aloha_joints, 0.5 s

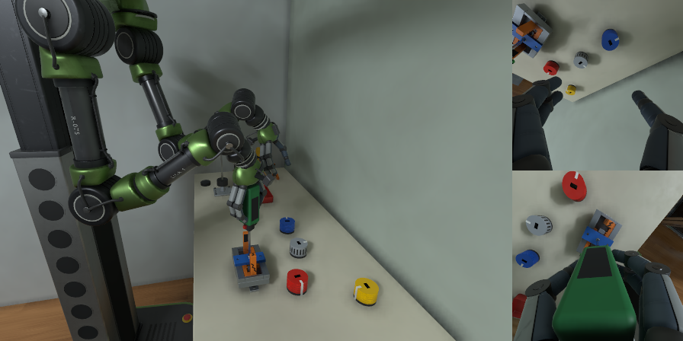R joints 7 -8 132 28 -94 142, 421 -214 200, 0 -1 -100, -76 -65 1, 35, tips 0 -27 145, 12 26 146, -12 26 146. L joints -34 13 114 -38 -97 -101, 544 -19 260, 33 -27 -91, 64 77 0, 102, tips 0 60 146, 12 -59 147, -12 -59 147. Torso joints 699. Base. Camera 365 -823 538, 12 93 -34, 99 -12 0
[-0.596, 0.230, 1.995, -0.660, -1.689, -1.770, 0.81, 0.000, 0.060, 0.146, 0.012, -0.059, 0.147, -0.012, -0.059, 0.147, 0.124, -0.147, 2.309, 0.483, -1.637, 2.474, 0.28, 0.000, -0.027, 0.145, 0.012, 0.026, 0.146, -0.012, 0.026, 0.146, 0.699, 0.000, 0.000, 0.000]

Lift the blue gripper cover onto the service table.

[-0.696, 0.231, 1.925, -0.655, -1.665, -1.827, 0.81, 0.000, 0.060, 0.146, 0.012, -0.059, 0.147, -0.012, -0.058, 0.146, 0.216, -0.092, 2.388, 0.533, -1.792, 2.562, 0.17, 0.000, 0.001, 0.134, 0.012, 0.001, 0.137, -0.012, 0.002, 0.138, 0.698, 0.000, 0.000, 0.000]
